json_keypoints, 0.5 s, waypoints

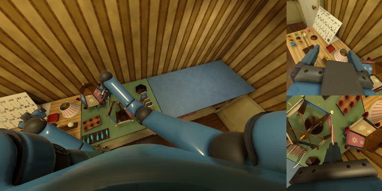R 524 240 300, 8 22 -97, 15 96 23, 3. L 349 648 387, 47 76 -46, 85 -52 1, 94. Base. Camera 99 -4 934, 54 -3 -84, -6 -100 0
{"right": {"points": [514.3, 213.3, 416.2, 522.4, 228.9, 296.9, 525.9, 250.8, 302.2]}, "left": {"points": [292.5, 557.4, 441.2, 397.4, 618.4, 387.1, 300.2, 677.9, 385.9]}, "base": [0.0, 0.0, 0.000]}

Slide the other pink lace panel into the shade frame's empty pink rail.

{"right": {"points": [478.5, 223.7, 383.7, 481.9, 238.0, 264.2, 487.0, 256.9, 268.2]}, "left": {"points": [292.6, 557.3, 441.5, 397.5, 618.4, 387.5, 300.3, 677.9, 386.3]}, "base": [0.1, -0.2, 0.000]}
